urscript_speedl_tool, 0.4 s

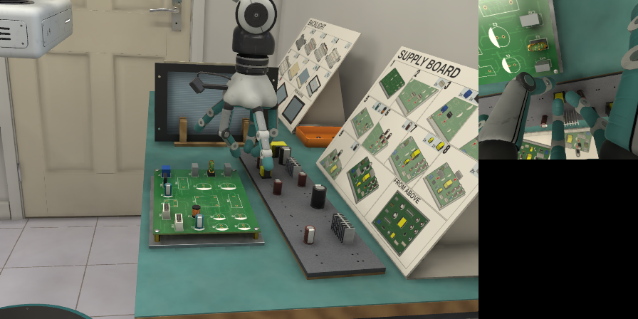R 32 309 855, -1 100 0, 81 1 59, 23, tips 0 -19 146, 112 -36 129, 11 16 147, -12 15 147, -112 -37 129. Base. Camera 376, 2 36 93, 100 -7 0

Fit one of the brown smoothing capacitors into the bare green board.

speedl(in_tool([0.014, 0.104, 0.018, 0.00, 0.01, -0.20]), a=5)
rq_move(219)
set_thumb([0.000, 0.000, 0.000])
set_index([0.000, 0.000, 0.000])
set_middle([0.000, 0.000, 0.000])
set_ring([0.000, 0.000, 0.000])
set_little([0.000, 0.000, 0.000])
set_base([0.000, 0.000, 0.000])
